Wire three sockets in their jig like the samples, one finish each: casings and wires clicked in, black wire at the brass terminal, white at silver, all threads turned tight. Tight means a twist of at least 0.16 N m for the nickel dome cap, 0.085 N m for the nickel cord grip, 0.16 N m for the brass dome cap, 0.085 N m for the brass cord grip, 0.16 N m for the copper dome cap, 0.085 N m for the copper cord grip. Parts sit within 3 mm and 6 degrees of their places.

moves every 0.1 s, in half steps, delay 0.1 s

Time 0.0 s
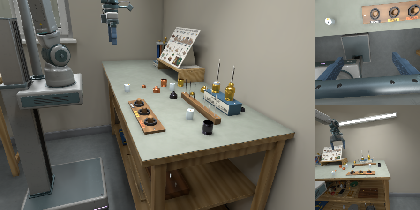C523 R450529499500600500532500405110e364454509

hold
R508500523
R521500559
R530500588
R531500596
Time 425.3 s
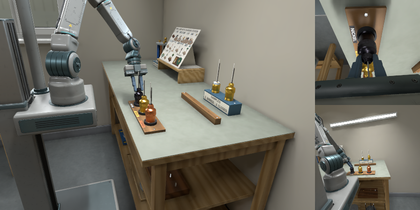C523 R481586494519587454593500537023e417466515

R498510499500626500500e570552547
R497510501500630500500e575552538
R496510503498630499500e576544523
R496510503499630497500e574534506
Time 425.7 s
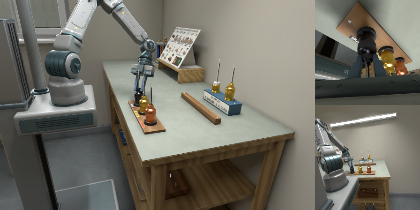C523 R481586494477586456589501455024e430475522

R498510504501630498500e569526494
R498510504500630500500e562520486
R500510504500626500500e549512481
R500510504500620500500e536504479
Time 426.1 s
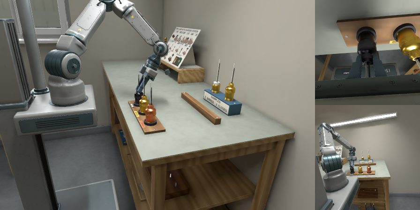C523 R480586495451587490521500402024e443480521

R501508503e517502489
R500504500498492499500
R501500498496424498510
R502498496498390499507e464500524
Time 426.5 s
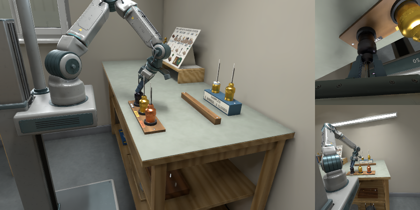C523 R480586495452587513477501403024e446480518

R502496496500378500500
R502498496498374499500
R503500495498374499500e434476510
R505500496498374499500
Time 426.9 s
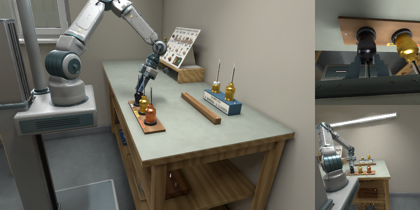C523 R480586495456587478546500411031e438478521

R505500498500374500500
R505500498501374498500e425458471
R505500498501380498500
R504500500498392499500
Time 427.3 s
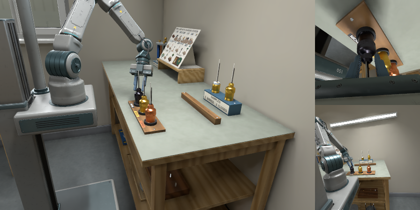C523 R481586494490587451598500480031e423471519

R504500502498420499500
R502500501500460500500
hold
hold
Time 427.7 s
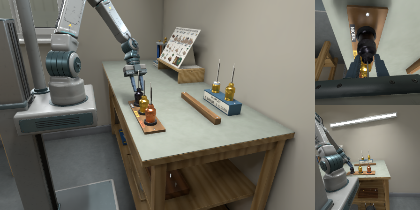C523 R482586494523587456589500546031e415465512

hold
R499504497500536500483
R497508496500572500500e534532543
R496510498500602500500
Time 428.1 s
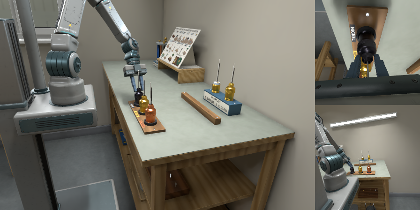C523 R482586494522587455589500545030e416466513

R496512500500618500500
R496512500500628500500
R496512503502628501500e579546526
R496512503502628501500e574540515
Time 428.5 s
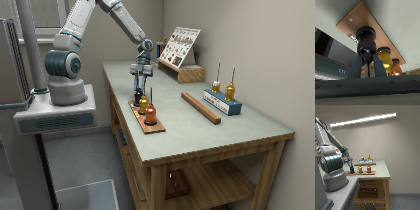C523 R481586494482586453593500464024e428474521

R496512503501628498500e570532501
R497512505500628500500e566522487
R499512506500628500500e555514482
R500510504500622500500e541506479
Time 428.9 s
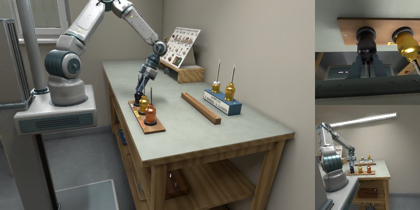C523 R480586495452586484531500405024e441480521

R500510504501602498500e526498480
R499506502499530497500e506498494
R501502498499454497510
R499500497498400499506e470502522
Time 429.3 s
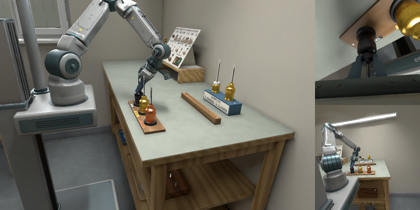C523 R480586496453587516468501405024e447479517

R500498496498380499500
R501498494498374499500e446488521
R505498496501374498500
R505500496500374500500e430474503
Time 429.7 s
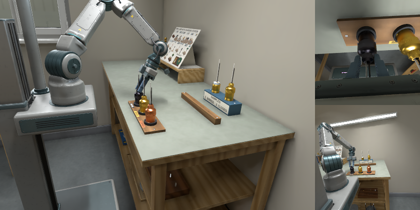C523 R480586495456587477546500411030e439478521

R505500496500374500500
R504500497498374499500
R505500498501376498500e428458466
R504500500501386498500
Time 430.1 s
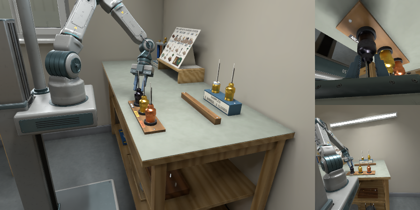C523 R481586494490587451598500479030e425472520

R504500502500408500483
R502504501498474499500
R501508498498546499500
R498510499500598500500
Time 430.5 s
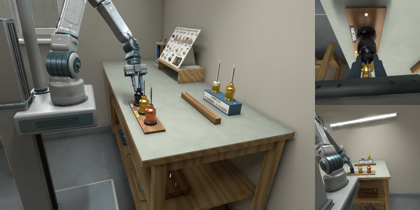C523 R481586494519587454593500537024e416466514

R496510498502620501500e568548547
R496512500502628501500
R495512502500630500500
R496512503500630500500
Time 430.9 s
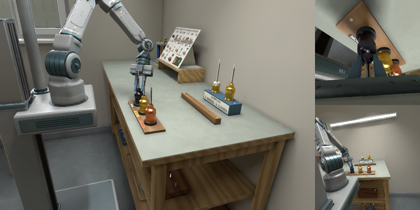C523 R481586494482587453594500465024e428474522

R496512503500630500500e572532500
R497510505500630500500e563526493
R497510505500630500500e553516485
R499510506500624500500e543506480
